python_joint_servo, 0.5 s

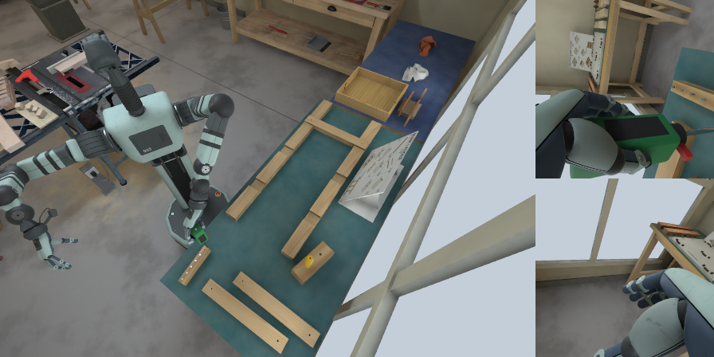R joints 141 94 67 115 73 0 -38, 451 -401 299, 15 43 -89, 94 -34 0, 80, tips 13 -7 104, 18 86 105, 3 86 105, -11 86 102. L joints 131 19 39 107 11 7 -82, 558 30 239, 46 11 -88, -33 94 -5, 36, tips 11 -21 106, 22 -68 106, 4 -70 107, -11 -92 102. Torso joints 812. Base. Camera 1019 126 1206, -49 22 -84, 45 89 -2
right.servo_j([2.460, 1.641, 1.168, 2.000, 1.268, -0.001, -0.662])
right.gripper.move(0.080)
right.move_thumb(0.013, -0.007, 0.104)
right.move_index(0.018, 0.086, 0.105)
right.move_middle(0.003, 0.086, 0.105)
right.move_ring(-0.011, 0.086, 0.102)
left.servo_j([2.287, 0.331, 0.672, 1.876, 0.191, 0.129, -1.426])
left.gripper.move(0.036)
left.move_thumb(0.011, -0.021, 0.106)
left.move_index(0.022, -0.068, 0.106)
left.move_middle(0.004, -0.070, 0.107)
left.move_ring(-0.011, -0.092, 0.102)
torso.move(0.812)
base.move(0.000, 0.000, 0.000)

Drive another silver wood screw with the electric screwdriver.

right.servo_j([2.461, 1.639, 1.169, 2.008, 1.270, 0.002, -0.654])
right.gripper.move(0.081)
right.move_middle(0.004, 0.086, 0.105)
right.move_ring(-0.011, 0.087, 0.102)
left.servo_j([2.290, 0.338, 0.670, 1.882, 0.188, 0.130, -1.430])
left.gripper.move(0.021)
left.move_thumb(0.015, -0.056, 0.092)
left.move_index(0.020, -0.050, 0.103)
left.move_middle(0.004, -0.056, 0.104)
left.move_ring(-0.012, -0.092, 0.103)
base.move(0.010, -0.028, -0.035)
